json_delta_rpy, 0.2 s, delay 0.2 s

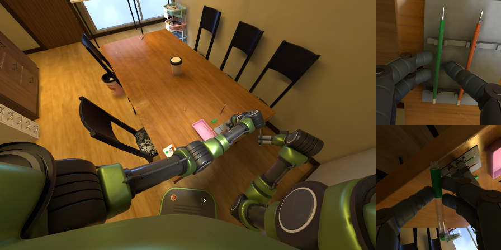R 438 -362 133, 44 39 -81, -23 92 32, 5, tips 0 -12 145, 12 10 147, -12 9 146. L 533 -244 23, 0 0 -100, 79 61 0, 14, tips 0 16 146, 12 -15 147, -12 -16 146. Base. Camera 103 4 741, 54 5 -84, 9 -100 0

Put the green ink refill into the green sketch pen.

{"right": {"grip": 0.00}, "left": {"grip": 0.03, "thumb": {"thumb_x": 0.0, "thumb_y": -1.7, "thumb_z": 0.0}, "middle": {"middle_x": 0.0, "middle_y": 1.5, "middle_z": 0.0}}}
